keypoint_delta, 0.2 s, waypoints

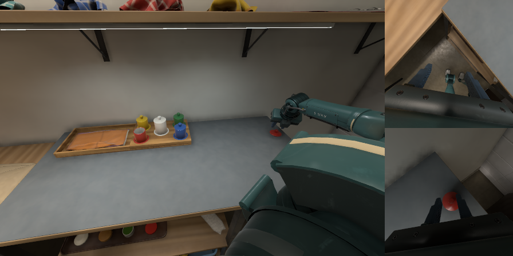R 428 429 613, 17 85 50, 95 -1 -30, 34. L -437 347 41, -9 99 10, 74 0 67, 80. Base. Head -42 36. Camera 486, 0 59 81, 100 0 0

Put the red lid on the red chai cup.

R500505501504500499496500501 L500500500 B500500500
